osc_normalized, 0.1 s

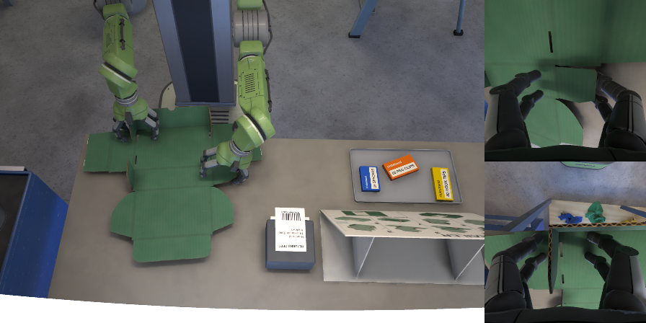R 449 -119 838, 12 0 -99, -10 100 -1, 67, tips 18 -41 147, 18 42 146, -18 41 146, -18 -41 146. L 581 134 853, 2 -37 -93, 3 93 -37, 77, tips 18 47 147, 18 -45 146, -18 -45 147, -18 46 147. Base. Camera 1077 210 1898, -45 -1 -89, -2 100 0

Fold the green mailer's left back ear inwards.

[0.004, 0.000, -0.006, -0.001, 0.048, 0.002, -0.10, 0.000, 0.000, 0.000, 0.000, 0.000, 0.000, 0.000, 0.000, 0.000, 0.000, 0.000, 0.000, 0.036, -0.018, 0.030, 0.042, -0.001, 0.039, -0.08, 0.000, -0.028, 0.006, 0.000, 0.025, 0.000, 0.000, 0.025, 0.000, 0.000, -0.025, 0.000, 0.000, 0.000, 0.000]
